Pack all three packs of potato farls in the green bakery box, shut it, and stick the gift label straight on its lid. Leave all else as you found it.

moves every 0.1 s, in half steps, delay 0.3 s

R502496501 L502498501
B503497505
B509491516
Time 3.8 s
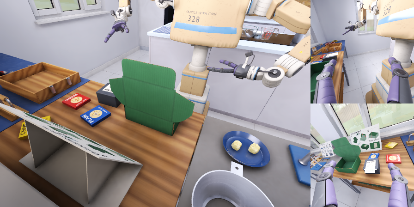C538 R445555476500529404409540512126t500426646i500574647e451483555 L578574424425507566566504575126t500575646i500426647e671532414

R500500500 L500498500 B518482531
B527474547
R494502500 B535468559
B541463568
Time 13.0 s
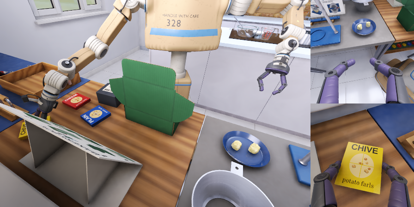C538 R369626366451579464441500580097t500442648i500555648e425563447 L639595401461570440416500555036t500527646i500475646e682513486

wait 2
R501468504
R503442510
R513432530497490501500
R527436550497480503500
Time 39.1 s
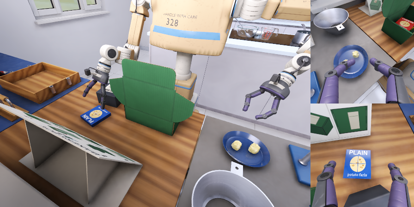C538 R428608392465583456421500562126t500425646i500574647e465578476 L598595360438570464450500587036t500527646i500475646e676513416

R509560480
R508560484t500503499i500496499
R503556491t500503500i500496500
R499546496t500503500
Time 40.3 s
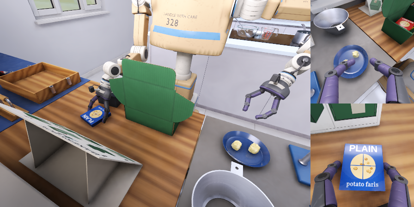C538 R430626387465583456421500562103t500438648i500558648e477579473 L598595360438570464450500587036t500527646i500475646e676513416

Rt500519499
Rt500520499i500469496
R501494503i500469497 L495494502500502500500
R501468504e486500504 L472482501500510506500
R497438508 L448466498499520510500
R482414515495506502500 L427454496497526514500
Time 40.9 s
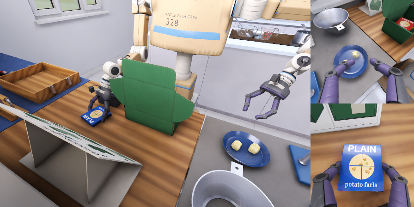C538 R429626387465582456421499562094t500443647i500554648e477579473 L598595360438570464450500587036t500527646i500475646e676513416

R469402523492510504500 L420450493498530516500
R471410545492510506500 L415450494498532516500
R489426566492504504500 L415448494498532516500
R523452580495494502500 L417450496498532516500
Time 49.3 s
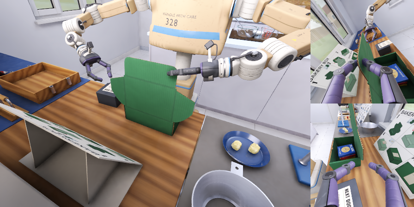C538 R443581400567549444435500424034t500473646i500524647e411532496 L516558365406524523532546583000t500506645i500493646e632525376

L509512512467500516500
L507514511467500516500
L509518512467500516500
L509520512465500515500
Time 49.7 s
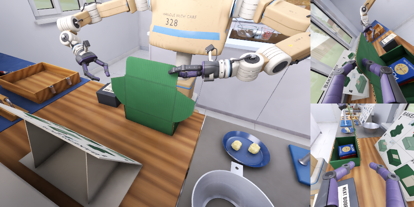C538 R442580399568550446438500422036t500473646i500525647e411530491 L517559368403518517525569568000t500506645i500492647e636527378

L507522509465500515500t500486492i500530483
L506524506468500514500
L506526506465500515500
L507526509465498515500
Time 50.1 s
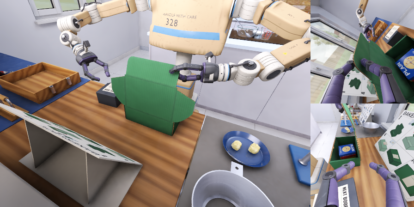C538 R442580399568550446438500422036t500473646i500525647e412530490 L518560370401509514515586549000t500504644i500490647e638531380

L506526508465498515500
R503496503 L506526506467500516500
L506526506467500516500e482522502
L505528504465500515500
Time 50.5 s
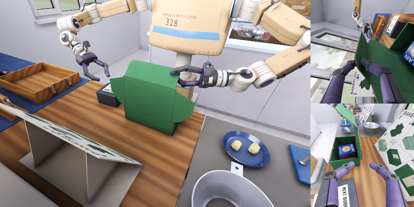C538 R442580399568550446438500422036t500473646i500525647e412530490 L519564372401501512504597526000t500504644i500490647e638536381

L504530501466500513500t500487493i500530482
L503534499468500514500
L500536494469500515500
L496540488472500513500
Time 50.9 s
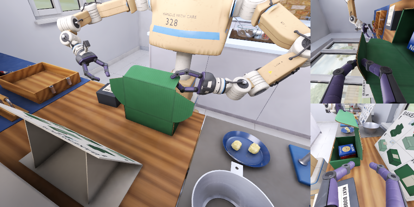C538 R442580399568550446438500422036t500473646i500525647e412530491 L520569373401492513492600501000t500504644i500491647e635541382

L498534489480500508500
L500520494492500504500
hold
hold
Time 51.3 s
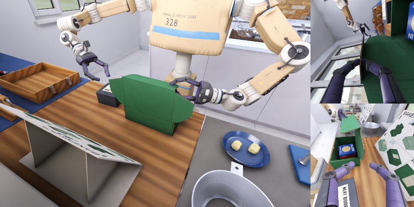C538 R442580399568550446438500422036t500473646i500525647e412530491 L519576371402485516482596480000t500505645i500491646e629549384

L504502501
hold
L504502501501500498500
R506498500
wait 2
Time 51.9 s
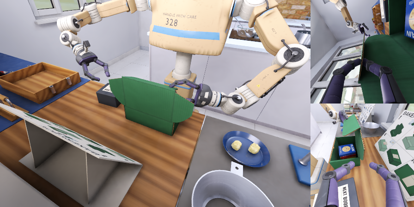C538 R442580399568550446438500422036t500473646i500525647e412530491 L519577370403484516481596478000t500505645i500491646e627551384

hold
L504500501510500495500t500493497i500516493
R504498499 L505496504519500490500t500499500i500501500
R505498498 L505492504524500487500t500502500i500498500
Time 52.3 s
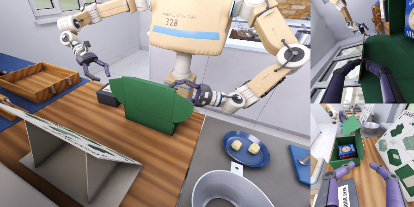C538 R442580399568550446438500422036t500473646i500525647e412530491 L519577370403484516481596478000t500505645i500491646e627551384

R505498498 L507492505526500488500t500504500i500496500
R504498499 L512490502528500487500t500513500i500491499
R504498499 L520490497528500487500t500519500i500484498
R506498500 L532490492531500485500t500516501i500485498
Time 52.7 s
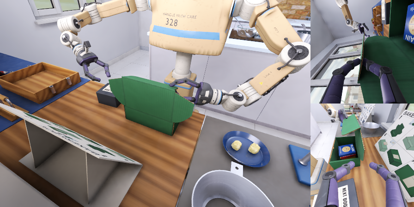C538 R443580399568550446438500422036t500473646i500525647e412531490 L519576371402488514486598488001t500506645i500489647e629548384

R507498498 L540490489533500484500i500489498
L543488487535502485500i500494498
R504498499 L541490487535502485500i500499499e526468499
R504500499 L537494485536500483500t500501500i500504500
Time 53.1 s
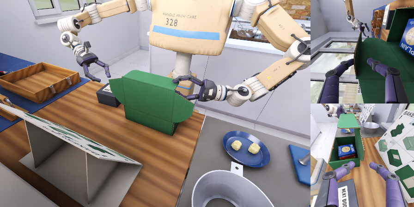C538 R443581398568550446438500422036t500473646i500525647e412531490 L523575370401495512496600509034t500523645i500472647e636544384

R504500499 L532498486534500482500i500506501
R504498499 L531500483533502484500i500506501
R503498499 L529502483533502484500i500504501
R503498499 L527506482533500484500
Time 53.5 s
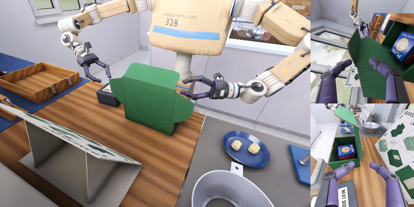C538 R444581398568550446438500422036t500473646i500525647e412531489 L531574367401504512508594534042t500526646i500468645e643537384

R504498499 L527506482536500483500
R504498499 L528504480536500483500
L526504480533500484500
R504498501 L524506479534500482500
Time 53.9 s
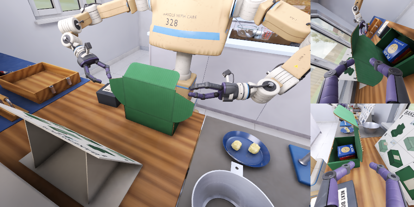C538 R444581397568550446438500422036t500473646i500525647e412531489 L537575363402513514519581556037t500527646i500473646e646534385

R504500499 L517506481534500482500
L512506483532496482500
R503498499 L508504484531492479500
R504498499 L503504484529492478500
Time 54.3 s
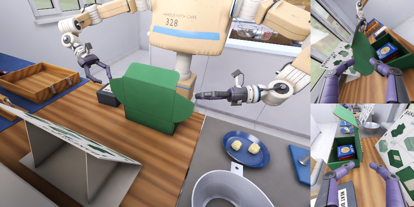C538 R445581396568550446438500422036t500473646i500525647e412532488 L543577358404521519528560575036t500527646i500474646e646531384

Rt500506500i500495500 L502504484529490478500
R506500500 L498506482529490476500
R510500495t500506500i500495500 L497504484529490476500e474482482
R526504488t500503499i500496499 L494504487527490478500e472482482
